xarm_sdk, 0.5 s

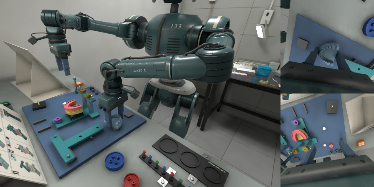R 461 -308 1035, 0 0 -100, -17 -99 0, 76. L 446 -3 893, 0 0 -100, 100 7 0, 56. Base. Camera 759 342 1249, -72 -52 -46, -60 80 3
right.set_servo_cartesian([460.5, -308.5, 1035.0, 179.9, 0.0, -9.6])
right.set_gripper_position(585)
left.set_servo_cartesian([445.7, -3.2, 892.6, 179.8, 0.2, 94.3])
left.set_gripper_position(434)
base.move(0.0, 0.0, 0.0)

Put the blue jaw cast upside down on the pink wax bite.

right.set_servo_cartesian([460.6, -308.5, 1034.9, 179.9, 0.0, -9.6])
right.set_gripper_position(527)
left.set_servo_cartesian([445.4, -3.2, 892.6, 179.9, 0.1, 94.3])
left.set_gripper_position(359)
base.move(-0.1, -0.2, 0.0)
